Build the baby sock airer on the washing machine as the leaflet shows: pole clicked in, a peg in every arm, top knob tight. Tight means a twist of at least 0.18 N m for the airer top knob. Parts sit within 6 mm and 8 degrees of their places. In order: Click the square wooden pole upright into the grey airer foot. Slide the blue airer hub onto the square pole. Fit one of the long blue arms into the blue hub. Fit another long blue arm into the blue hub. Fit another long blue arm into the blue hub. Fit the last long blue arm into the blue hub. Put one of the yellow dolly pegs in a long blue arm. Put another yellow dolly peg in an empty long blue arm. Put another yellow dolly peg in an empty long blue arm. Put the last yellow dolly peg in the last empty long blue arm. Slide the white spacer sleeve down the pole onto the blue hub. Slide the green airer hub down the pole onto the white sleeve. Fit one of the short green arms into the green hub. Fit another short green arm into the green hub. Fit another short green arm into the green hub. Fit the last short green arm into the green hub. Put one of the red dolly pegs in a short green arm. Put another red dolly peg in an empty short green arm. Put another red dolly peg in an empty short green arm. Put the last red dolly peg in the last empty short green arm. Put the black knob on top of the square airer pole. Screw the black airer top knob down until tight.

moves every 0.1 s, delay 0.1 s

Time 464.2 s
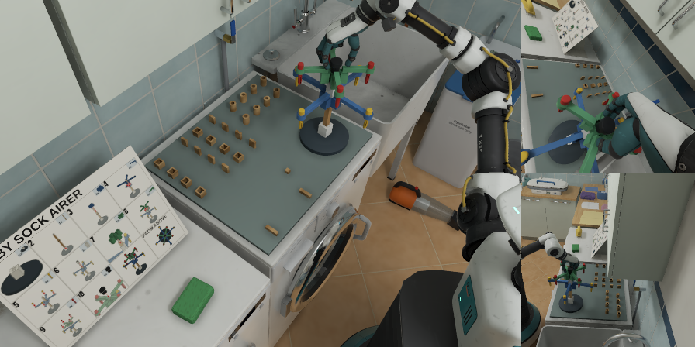C552 R552685492501600499400501492042t515519624i524576626m506576625r490539561l479540555e635665450

R499497498500469501500m500499500r500501503l500500502
R499497498500472501500r500500502
R499498498500481501500r500500502
R500498497501491501500l500500502
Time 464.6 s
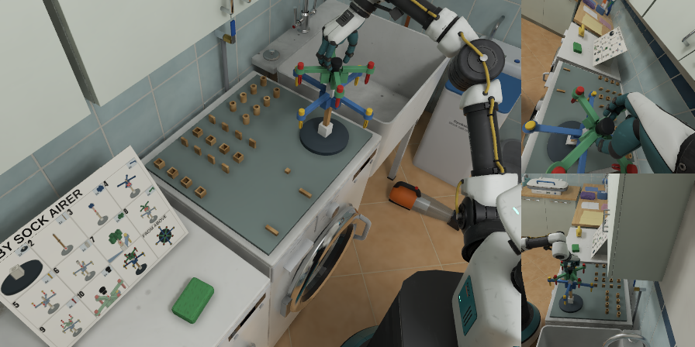C552 R552685492501600500412500453042t515518624i524575625m506575625r490540565l478540557e618651443

hold
R503498497500500500500
R502499498l501500501
hold
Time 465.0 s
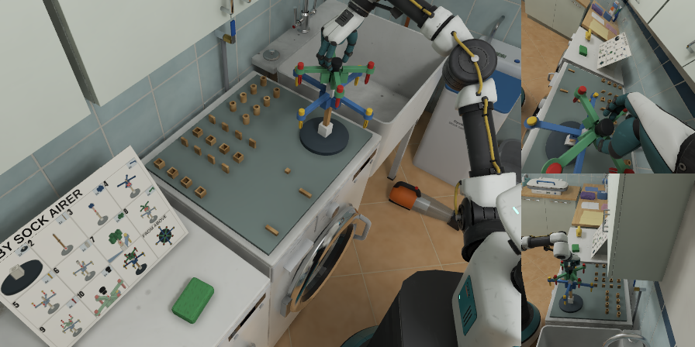C552 R551684492500600500414500449042t515518624i524575625m506575625r490540566l478539559e614650442

hold
R501499498500501500500t500505500i500496500m500496500
hold
R502499498500502500500i500496500m500496500
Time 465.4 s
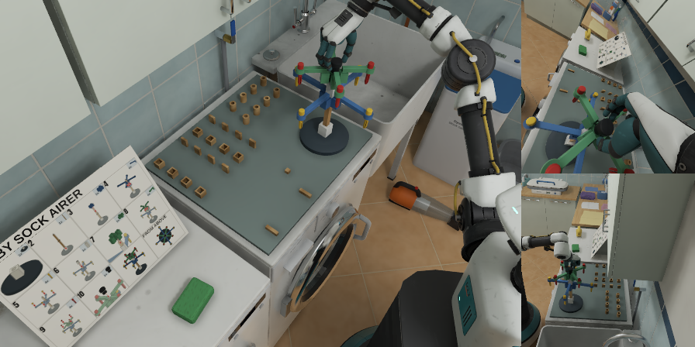C552 R551685492500600500413500450037t515521624i524573625m506573625r490540566l479539559e614650442

R502498497500502500500t500504500i500496500m500496500
R502498497500502500500m500496500
R501498497500502500500t500501500i500496500m500496500
R501499498500505500500t500498500m500496500
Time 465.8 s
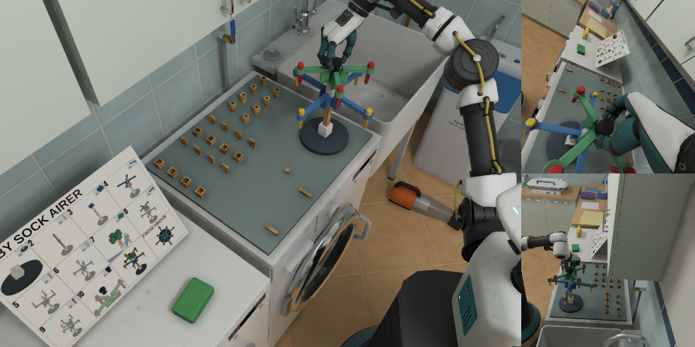C552 R551685492500600500412500452030t515524624i524568625m506568625r490540566l479539559e615650443

R502499498500508500500t500501500i499501500m501500500
R503499498500516500500t501509498i499499499m500499499r500500499l500500499
R503499498500525500500t501515497i499495499m500495498r500500497l500500497
R502499498501530500500t502517496i499492498m499491497
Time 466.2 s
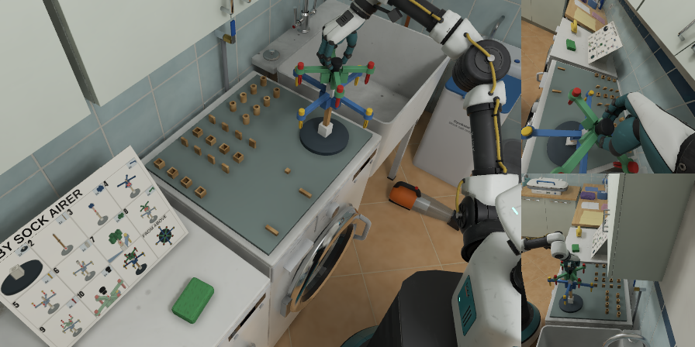C552 R551685492501600499405501468028t515525624i524568625m506568625r490540565l479539559e622652444

R501499498501531500500t502515497r500500497l501500497
R501499498501533500500i499491498m500490497r500500497
R500498498500532500500l500500498
R500498498500522500500r500500497l500500498
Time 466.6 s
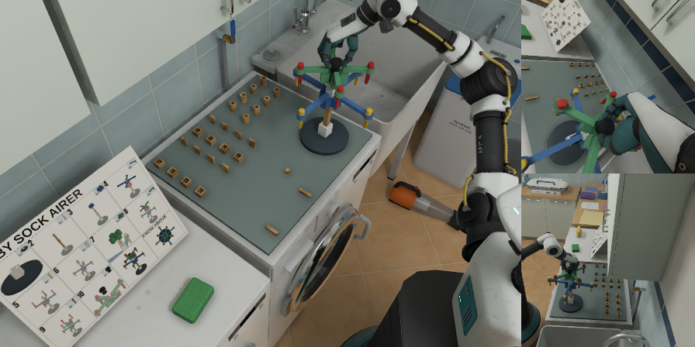C552 R552685492500600500401500511027t514527624i524568625m506568625r490540561l479540555e636669451

Rt503515496l500500498
R501498498500502500500r500500497l500501498
hold
hold
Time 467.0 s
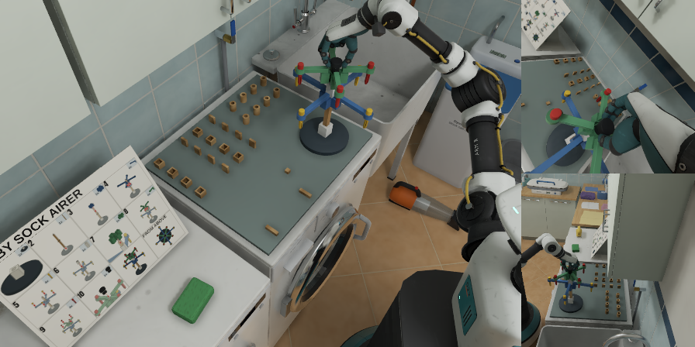C552 R551685492500600500403500524027t514526624i524567625m507568625r491540558l479540553e635679454

R501498498501498500500t501508498i499496499m499495498
R501498498501496500500t499500500i500500501m500500501r500500501l500499501
R501498498500491500500t500498500i500502500m500502500
R501499499500486500500t500496500i500504500m501504500
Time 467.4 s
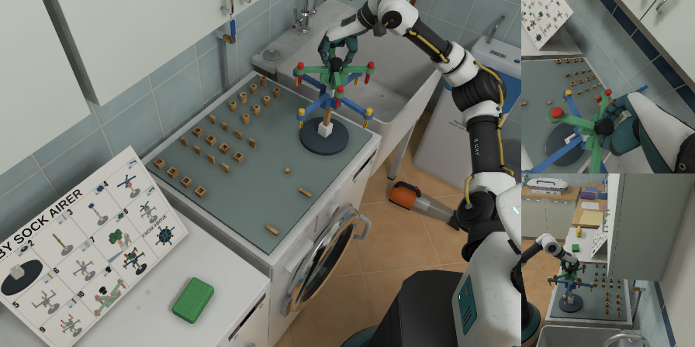C552 R551685492500600500402500521029t514524624i524568626m506568626r491540558l479540553e635678454

R502499499500478500500t500494500i500507499m500507499r500500502l500500502
R502499499500471500500t501495500i500505500l500500503
R501497499500468500500m500503500r500500502l500500503
R500497498500469501500t501499500r500500502l500500503
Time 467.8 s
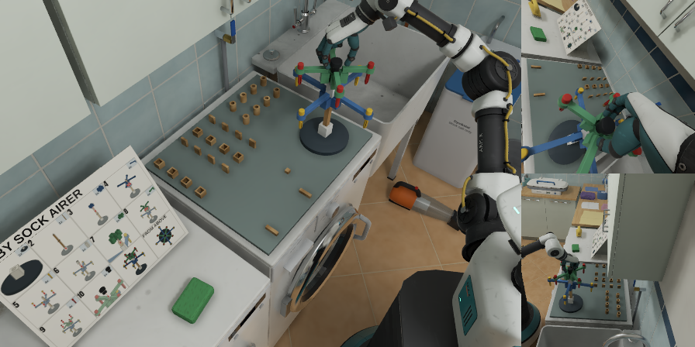C552 R552685492501600500401501488041t515519624i524574625m507575625r491540560l478540555e634663449

R499497498500470501500
R499498498500474501500r500500502
R499498497500484501500r500500502l501500502
hold
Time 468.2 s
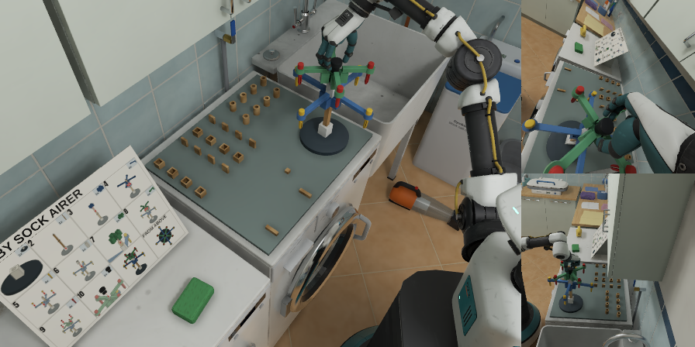C552 R551685492500600500412500452042t515518624i524575625m507575625r491540563l478540558e617650443

Rr499500502
R503498498500500500500
Rr500500502
hold
